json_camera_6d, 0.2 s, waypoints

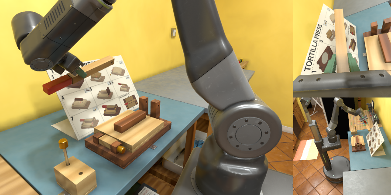R -238 -90 658, 16 29 94, 81 50 -29, 29. Base. Camera 429, 2 -93 -37
{"arm": {"position": [-0.238, -0.090, 0.658], "rotation": [0.558, -0.815, 0.160, 0.815, 0.500, -0.293], "gripper": 0.029}, "base": [0.000, 0.000, 0.000]}

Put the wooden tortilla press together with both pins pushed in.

{"arm": {"position": [-0.182, -0.061, 0.659], "rotation": [0.559, -0.802, 0.212, 0.809, 0.471, -0.351], "gripper": 0.019}, "base": [0.000, 0.000, 0.000]}
